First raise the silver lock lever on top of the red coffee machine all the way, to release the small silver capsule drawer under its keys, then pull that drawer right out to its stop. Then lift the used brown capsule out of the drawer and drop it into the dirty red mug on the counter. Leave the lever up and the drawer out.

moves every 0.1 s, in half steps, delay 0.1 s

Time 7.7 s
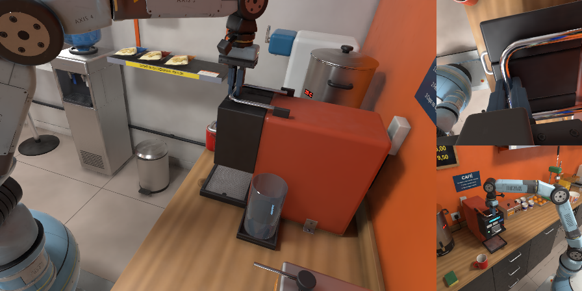C535 R515575423500600500595500468011e415527374

R500462500497500493500
R503448499495500488500
R509436496496500484500
R517430494495500481500
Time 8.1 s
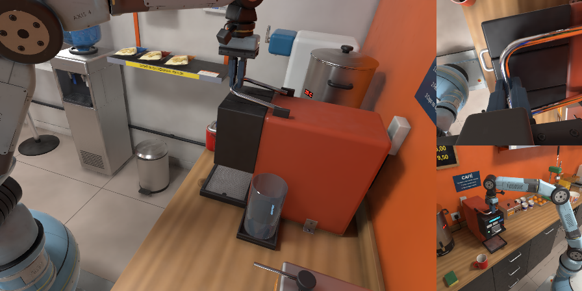C535 R516568423505600498595495468012e415527375

R526430492493500477500
R531430491492500474500
R535438488492500474500
R538448488493500477500
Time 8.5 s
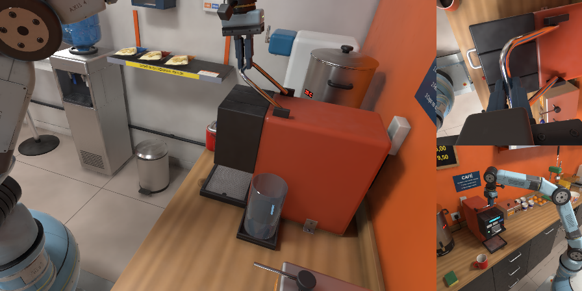C535 R521555421520598493593479468011e413526377

R535458488493500477500
R532468489493500480500
R528476491496500484500
R523484493496500491500
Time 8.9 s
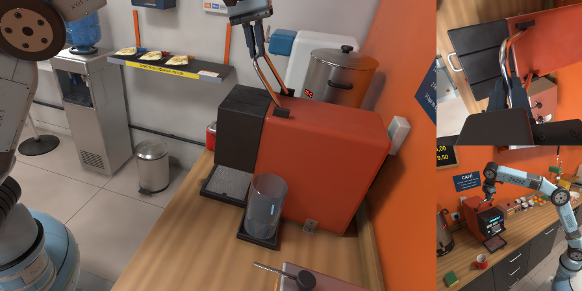C535 R527547419532594489589466470012e414527379

R515490495
hold
hold
R505498499499500495519
R503496499
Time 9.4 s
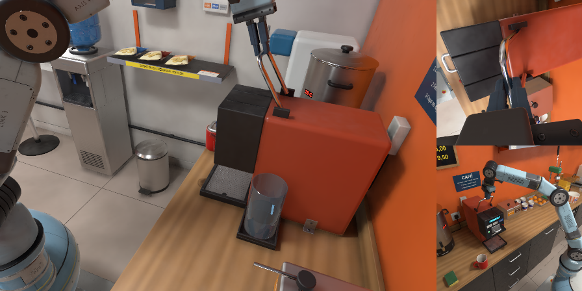C535 R529545418534593488588464470011e415528379

R499496502499500497500
R493494503
R495492501
R495490501
